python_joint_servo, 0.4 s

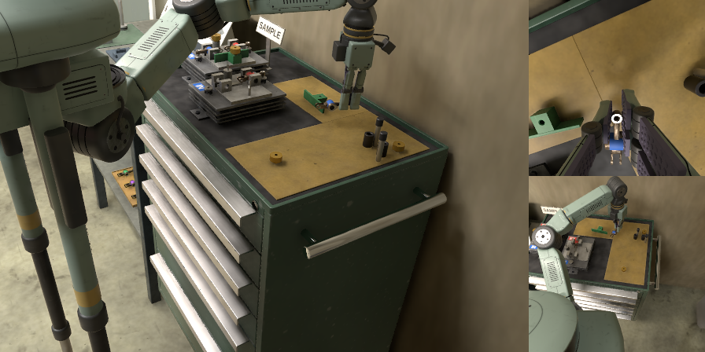R joints -24 113 81 81 69 101 -29, 742 -191 59, 1 0 -100, -53 -85 -1, 10. Torso joints 618. Base. Camera -111 -817 545, 57 60 -56, 74 -67 5
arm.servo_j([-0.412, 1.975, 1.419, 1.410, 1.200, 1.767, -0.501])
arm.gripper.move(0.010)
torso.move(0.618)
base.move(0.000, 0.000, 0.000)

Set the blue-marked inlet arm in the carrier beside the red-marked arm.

arm.servo_j([-0.600, 1.945, 1.251, 1.618, 1.168, 1.849, 0.021])
arm.gripper.move(0.000)
